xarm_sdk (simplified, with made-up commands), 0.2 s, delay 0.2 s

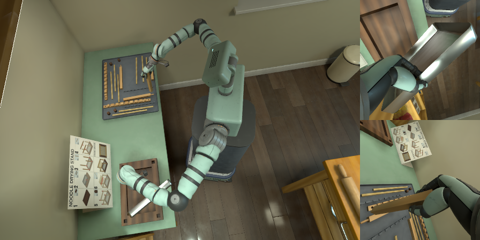R 499 -230 1072, 26 1 -97, 61 77 17, 16, tips 12 21 104, 18 48 107, 3 52 105. L 321 514 1063, -70 62 -35, -26 23 94, 0, tips 12 -33 104, 18 -43 106, 2 -44 105. Base. Camera 68 594 2300, 12 -40 -91, -99 -16 -6
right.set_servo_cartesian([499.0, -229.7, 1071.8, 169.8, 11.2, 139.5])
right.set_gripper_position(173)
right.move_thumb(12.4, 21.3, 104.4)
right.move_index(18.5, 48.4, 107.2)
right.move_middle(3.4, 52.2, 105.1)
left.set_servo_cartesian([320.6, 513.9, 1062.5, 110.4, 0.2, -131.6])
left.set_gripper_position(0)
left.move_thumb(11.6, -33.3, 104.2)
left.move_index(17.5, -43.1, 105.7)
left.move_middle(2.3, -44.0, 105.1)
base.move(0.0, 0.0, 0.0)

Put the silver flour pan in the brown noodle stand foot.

right.set_servo_cartesian([497.2, -230.1, 1072.9, 169.7, 11.3, 139.5])
right.set_gripper_position(15)
right.move_thumb(14.4, 31.9, 102.1)
right.move_index(17.3, 38.8, 104.2)
right.move_middle(3.5, 52.1, 105.0)
left.set_servo_cartesian([319.1, 513.4, 1063.7, 110.4, 0.2, -131.6])
left.move_thumb(12.7, -52.3, 96.2)
left.move_index(16.2, -28.7, 99.2)
left.move_middle(3.5, -36.9, 101.3)
base.move(35.5, 8.4, 0.1)
